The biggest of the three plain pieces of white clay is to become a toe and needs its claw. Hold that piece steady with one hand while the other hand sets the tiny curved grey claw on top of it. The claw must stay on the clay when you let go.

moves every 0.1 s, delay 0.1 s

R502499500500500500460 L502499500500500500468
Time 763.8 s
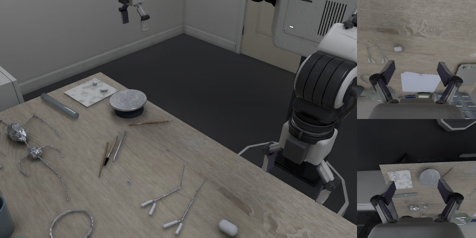C537 R463602520500600500571500429096e507514577 L554613352500600500571500429096e605524402

R502502492499500501460 L497505501498500502500
R502506480499499501460 L491515503494500505500
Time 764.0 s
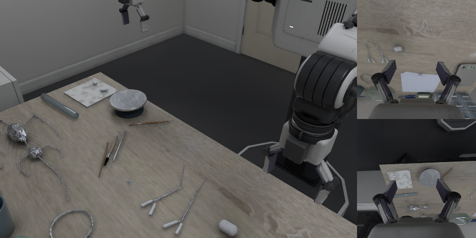C537 R463602520500600500571500429091e507514577 L554613352500600500571500429092e605524402

R502510465498499502460 L483526505490500508500
R502514451497498503471 L479533507487499511500
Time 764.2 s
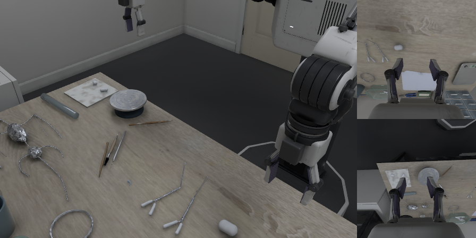C537 R464604515500600499571500430047e506512573 L552617353496600495571499429064e604524403

R502517443496498504500 L477534510485499514500
R502518441495497504500 L479532513484500516500
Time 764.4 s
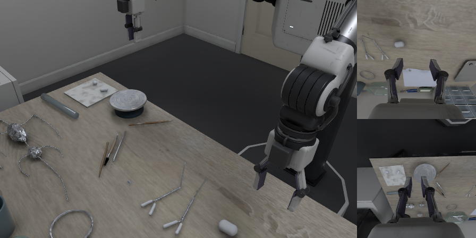C537 R464607505498600498572500430022e506508562 L547623354489599487571498430064e601525405

R503518441495498503500 L483527515485501516500
R502518441494498503500 L486523516485501516500
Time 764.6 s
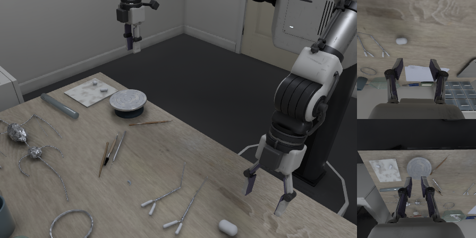C537 R464610494495600496573501432022e507506547 L543630357480595476571498430064e598525409

R502519440494498504500 L489520517486501516500
R502519440494497504500 L491519516487501516500
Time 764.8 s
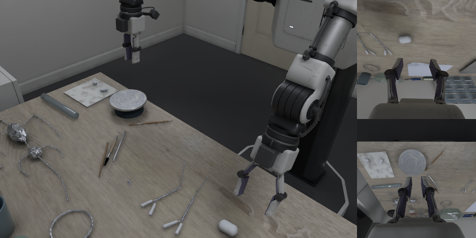C537 R464614483494600493574500432022e508507533 L540634360470590468571498430064e595525412

R503518441494497504500 L493521515488501514500
R502517440494497503500 L492525512489500512500
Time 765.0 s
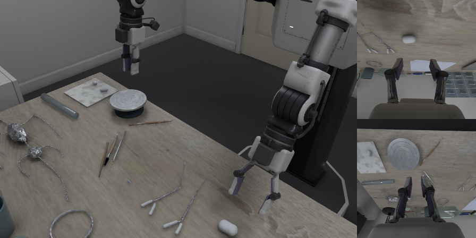C537 R464618471491599491575500434022e510509521 L538637363461583460571499429064e592526415

R502518440494498503500 L492527511490500510500
R502518440495498503500 L492526509492500509500
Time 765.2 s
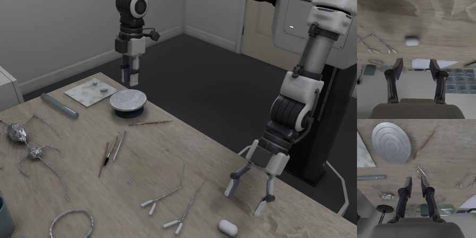C537 R464622460490599488576500435022e512513510 L536643365455577455571500430064e589530417

R502518441495498504500 L495519506495500506500
R503518441495497504500 L499509503497500504500
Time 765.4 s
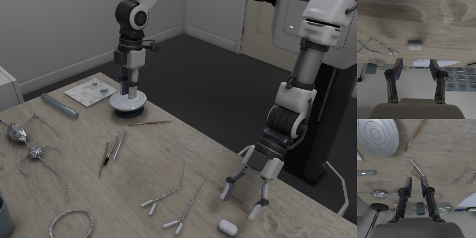C537 R464625449488598485577500436022e514518500 L535648366452572451571500430064e586536418

R503518441494497504500
R503518441494497503500
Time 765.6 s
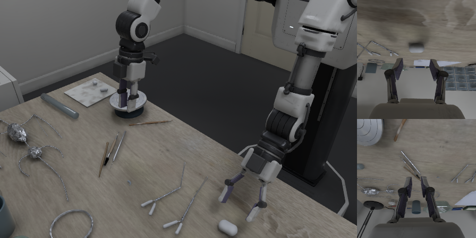C537 R464628440486598484577500437022e516524492 L534649367450571450571500430064e584539418

R502518441494497503500
R502518441495498504500
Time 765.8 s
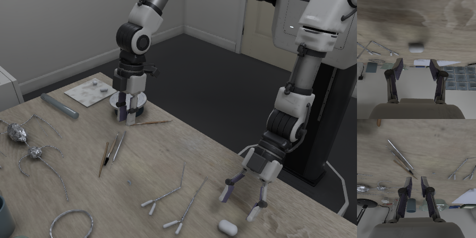C537 R465632429484597480579500438022e517531485 L535649367450570449571500430064e584539418

R502519444495498504500
R502521447495498503500
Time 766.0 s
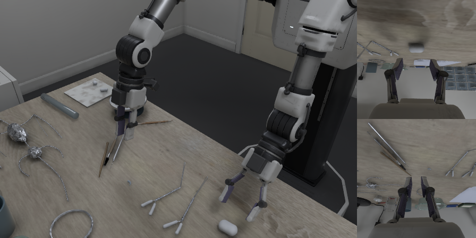C537 R465637415482596477580500440022e518539479 L534649367450570450571500430064e584539418

R501524456495498503500
R501527465
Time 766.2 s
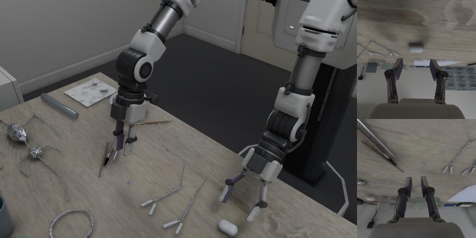C537 R465641405481595475580500441022e519549475 L535649367450570450571500430064e584539418

R501528475497499502500
R501527481497499502500
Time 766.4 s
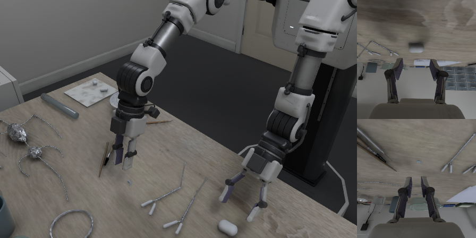C537 R465646399480594473581500441022e520560472 L535649367450570450571500430064e584539418

R501519488
R501509495
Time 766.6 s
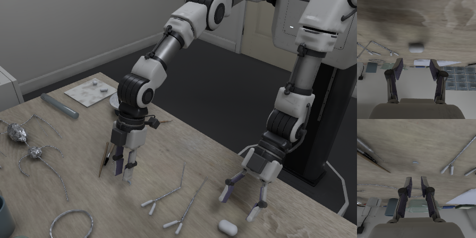C537 R465651396480594472581500442022e520570471 L535649367450570450571500430064e584539418

hold
L501499501
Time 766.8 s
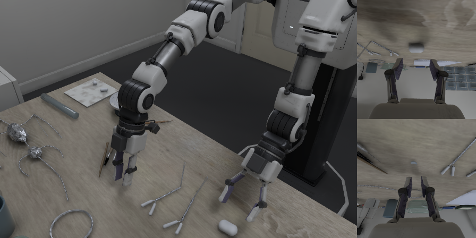C537 R465653394479594471581500442022e520576471 L534649367450570450571500430064e584539418

hold
hold
hold
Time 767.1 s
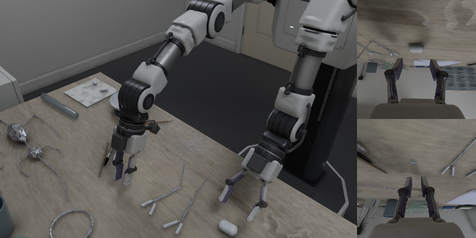C537 R465653394479593471581500442022e520576471 L535649367450570450571500430064e584539418

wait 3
R502506506500500500485
R501514509
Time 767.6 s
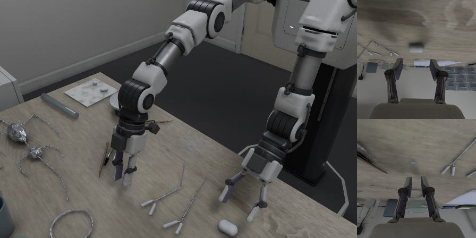C537 R465653394479593471581500442022e520576471 L535649367450570450571500430064e584539418

R502519509
R504517508501500499500
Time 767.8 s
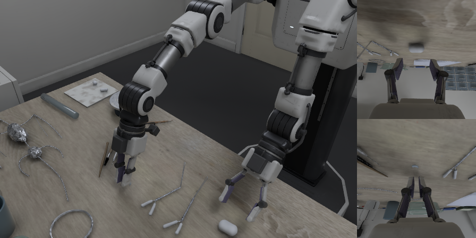C537 R465656395479593471581500442011e520577471 L535649367450570450571500430064e584539418

R508509510504500497500
R511503514507500496500
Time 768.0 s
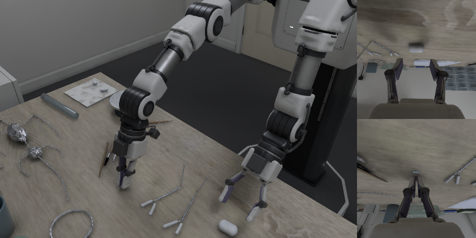C537 R465660396480594472581500442004e520579471 L534649367450570450571500430064e584539418

R512499517508500495500
R513499518509500494500
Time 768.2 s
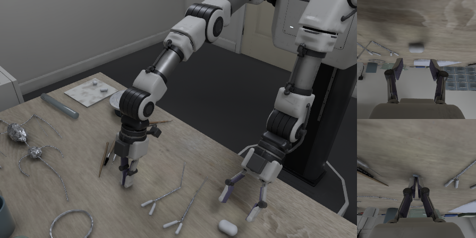C537 R466661398482595475581500442004e520580471 L534649367450570450571500430064e584539418

R513499519509500494500
R514499519509500494500
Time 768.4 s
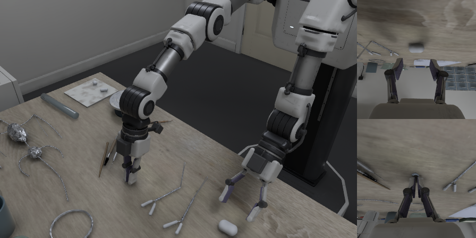C537 R469661401487597482581500442004e520579471 L535649367450570450571500430064e584539418

R514499519508500494500
R513498517508500494519
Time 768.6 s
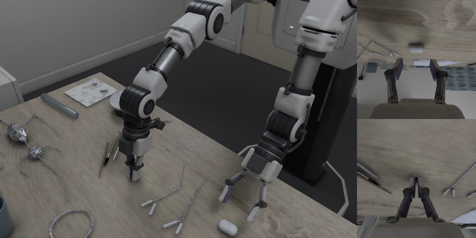C537 R471661405490599488581501442004e520577471 L534649367450570450571500430064e584539418

R510491514507499495500
R507485509505498496500
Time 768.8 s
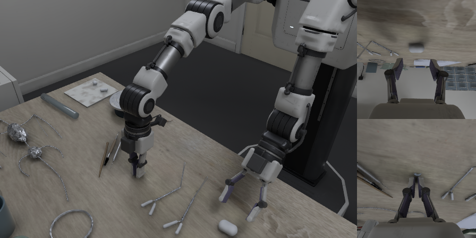C537 R473661407494600493581500442014e520576471 L535649367450570450571500430064e584539418

R505485506503493498500
R504490505502487499500
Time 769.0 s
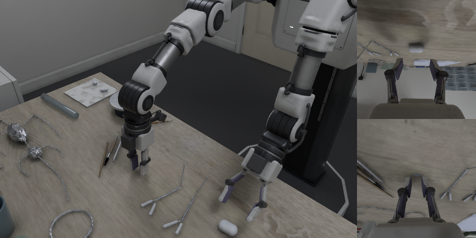C537 R474658408497600495582500443023e520575471 L534649367450570450571500430064e584539418

R504494505501482500500
R503496505501480500500
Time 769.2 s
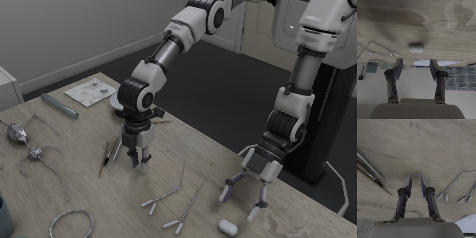C537 R474656409497600496588500452023e520574471 L535649367450570450571500430064e584539418

R503496505501479500500
R503496504501479500500
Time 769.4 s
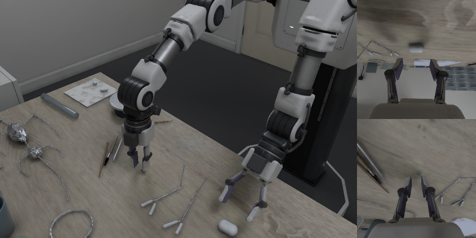C537 R475656410498600496593501464023e520572471 L535649367450570450571500430064e584539418

R504496504501479500500
R504497504501480500500
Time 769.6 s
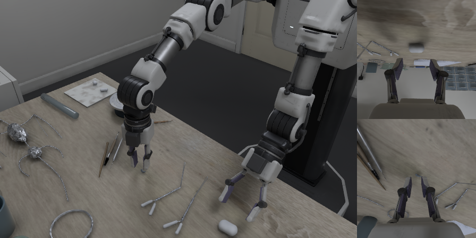C537 R475655410498600497597501478023e519571471 L535649367450570450571500430064e584539418

R504497504500480500500
R503496504500479500500
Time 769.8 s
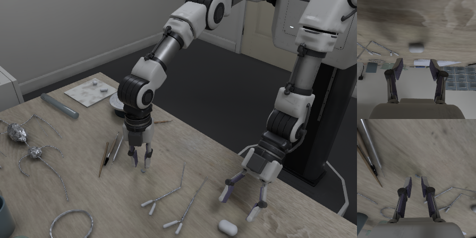C537 R475655410499600497600501491023e520570471 L535649367450570450571500430064e584539418

R503496504501480500500
R503496504501480501500
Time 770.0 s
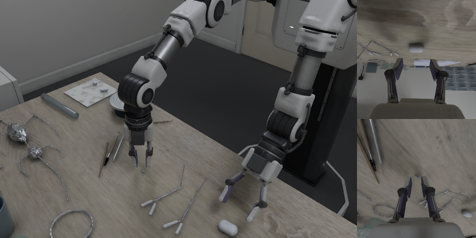C537 R476655411499600497600501505023e519569471 L535649367450570450571500430064e584539418

R503497504501480501500
R503496504501479500500
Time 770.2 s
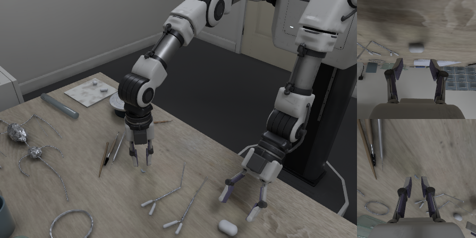C537 R476654411499600498598501518023e520568471 L534649367450570450571500430064e584539418

R503497504501479500500
R503496504501479500500
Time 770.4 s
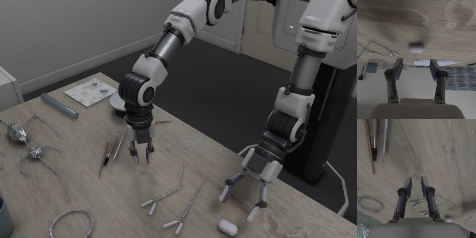C537 R476654412500600498595501532023e520567471 L535649367450570450571500430064e584539418

R503497504501480500500
R503496504501480500500
